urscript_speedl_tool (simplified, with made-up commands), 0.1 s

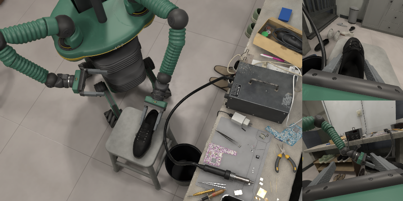R -368 1292 771, 99 10 -6, -7 3 -100, 110. L -165 1477 613, -36 50 -79, -91 0 41, 67. Base. Camera 1949, -9 89 45, 99 10 0

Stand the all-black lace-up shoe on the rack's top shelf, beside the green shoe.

right: speedl(in_tool([0.000, 0.000, 0.000, 0.00, 0.00, 0.00]), a=5)
right: rq_move(0)
left: speedl(in_tool([0.082, -0.005, -0.065, 0.00, 0.00, 0.00]), a=5)
left: rq_move(119)
set_base([0.000, 0.000, 0.00])
